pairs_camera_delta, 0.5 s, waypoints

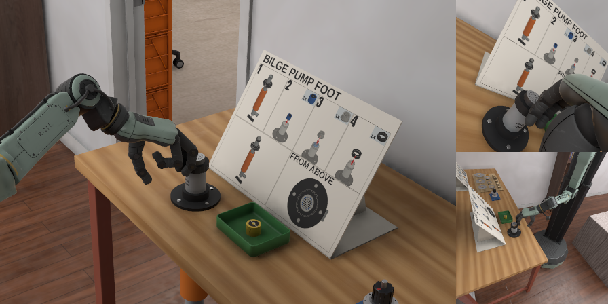R -132 40 1598, 18 83 53, 96 -27 10, 57, tips 19 16 149, 29 87 149, 8 97 150, -13 48 79. Base. Camera 918, 3 -87 -50

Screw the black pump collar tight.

position x=+11 y=-25 z=+52 rotation rx=+0.0 ry=-5.7 rz=-3.1 grip=+7 thumb thumb_x=+0 thumb_y=+0 thumb_z=+0 index index_x=+2 index_y=+9 index_z=+0 middle middle_x=+1 middle_y=+5 middle_z=+1 ring ring_x=+0 ring_y=+0 ring_z=+0 | base forward=+0 left=+0 turn_left=+0.1
